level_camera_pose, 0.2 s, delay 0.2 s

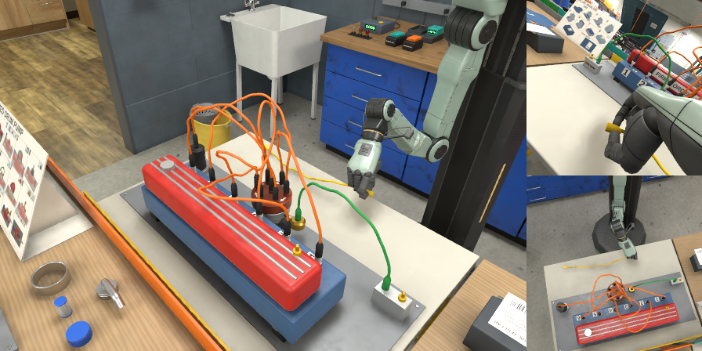R 305 748 918, 4 99 -15, -56 -10 -82, 1, tips 22 41 127, 24 69 130, 8 54 76, -13 51 68. Base. Camera 1618, 0 59 81, 100 1 0
R576687479504599485444490418001t500500500i500500500m500500500r500500500 B500500500

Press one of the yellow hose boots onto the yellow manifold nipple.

R580682458473596488469480407000t505528483i506474481m500501499r500501500
